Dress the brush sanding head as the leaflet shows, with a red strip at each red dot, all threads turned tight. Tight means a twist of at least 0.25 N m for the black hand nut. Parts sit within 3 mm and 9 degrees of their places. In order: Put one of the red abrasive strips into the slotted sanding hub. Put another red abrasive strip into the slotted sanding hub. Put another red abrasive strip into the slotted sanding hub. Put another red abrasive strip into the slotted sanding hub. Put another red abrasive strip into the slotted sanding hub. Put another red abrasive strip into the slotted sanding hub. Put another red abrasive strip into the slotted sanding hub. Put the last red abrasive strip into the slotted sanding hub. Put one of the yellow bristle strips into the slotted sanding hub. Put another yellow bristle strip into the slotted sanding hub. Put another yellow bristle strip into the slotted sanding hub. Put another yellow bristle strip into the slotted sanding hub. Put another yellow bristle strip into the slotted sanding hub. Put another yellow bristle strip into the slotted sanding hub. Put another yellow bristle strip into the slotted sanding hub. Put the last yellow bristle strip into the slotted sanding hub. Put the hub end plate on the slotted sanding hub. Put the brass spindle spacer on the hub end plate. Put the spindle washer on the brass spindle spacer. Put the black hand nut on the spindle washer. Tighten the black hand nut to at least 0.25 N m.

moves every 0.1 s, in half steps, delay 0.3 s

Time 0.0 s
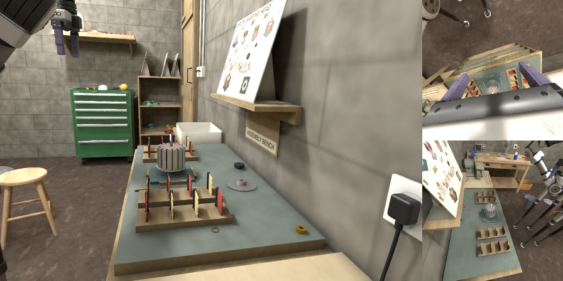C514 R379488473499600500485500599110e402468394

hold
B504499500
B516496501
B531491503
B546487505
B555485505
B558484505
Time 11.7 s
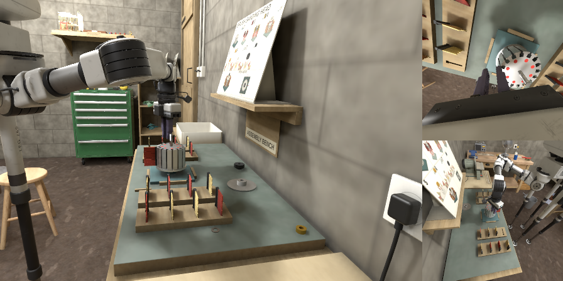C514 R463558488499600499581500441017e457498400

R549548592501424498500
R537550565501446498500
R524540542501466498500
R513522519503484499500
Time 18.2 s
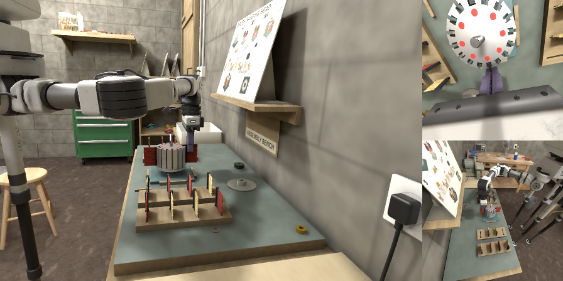C514 R482567470499600500478500597002e454514384

hold
hold
hold
R500498500
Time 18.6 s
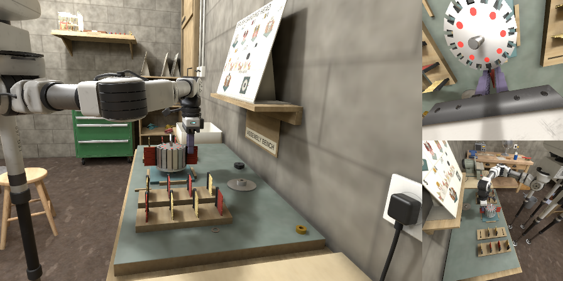C514 R482568470499600500478500597017e454514384

R500488500
R500474500
R499460496500502500500
R497452489500506500500
R494462468500516500500
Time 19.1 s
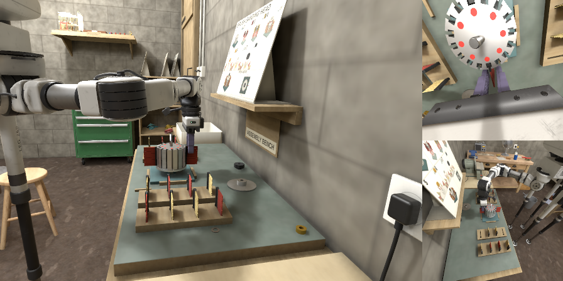C514 R482566470499600500478500598017e454513384

R488478448500530500500
R482494416500546500500
R476498395500558500500
R473500379500566500500
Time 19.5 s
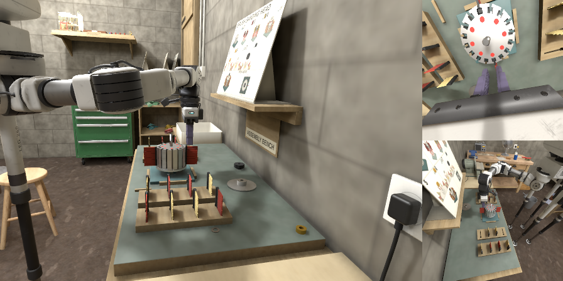C514 R481558465499600500489500599017e451509379

R472500375500568500500
R472500375500568500500e410508403
R472500375500570500500
R473500373500570500500
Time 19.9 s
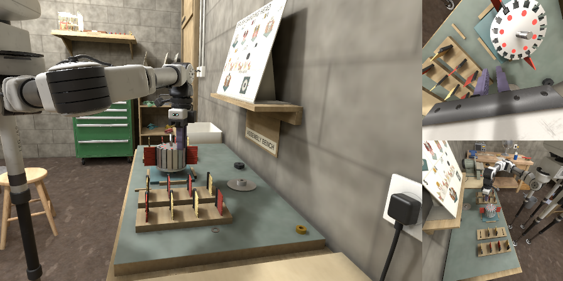C514 R475558442500600500532500595017e437509360

R473500373499570502500
R472504375499570502500
R472512377500568500500
R476530389500560500500
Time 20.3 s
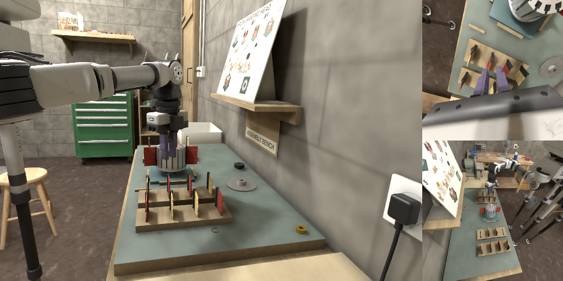C514 R470558416500600500572500569017e417510343

R479546406500550500500
R486548434499536502500
R491536459500522500500
R496518480498510499500
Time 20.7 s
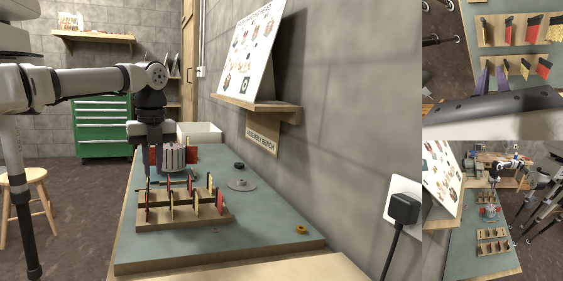C514 R464563394500600501595500533017e396513334

hold
hold
R500500500500500500500
R500500500
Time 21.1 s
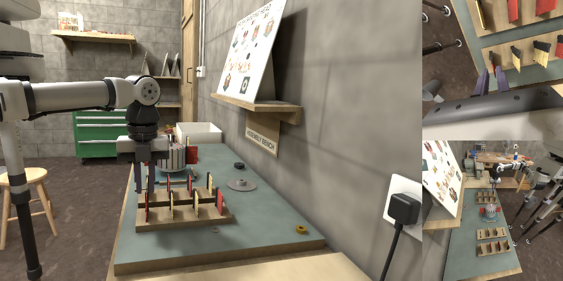C514 R463568388500600500597500522017e391515333

R502506501
R504514501499500502500
R504526501
R502536501
R500536500502500501500
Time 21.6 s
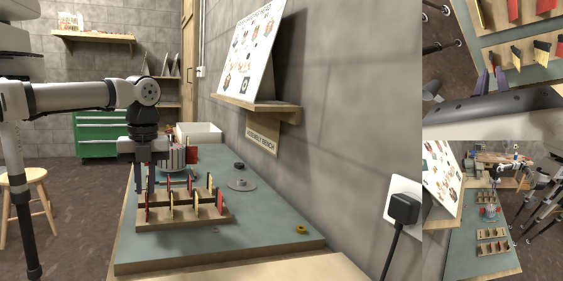C514 R463569388500600500597500522017e392515333

R500528500
R500516500500500500483
hold
hold
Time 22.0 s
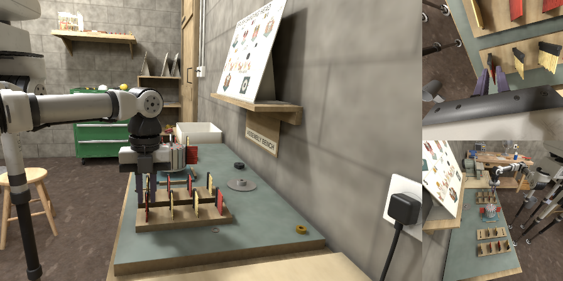C514 R463576388499600500597501522017e392518333

hold
hold
hold
R500494500
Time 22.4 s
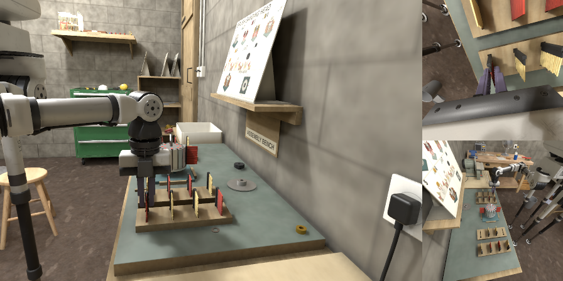C514 R464577388499600500597501522003e392519333

R500480500
R499456504500502500500
R497428514500506500500
R497404535499512497500
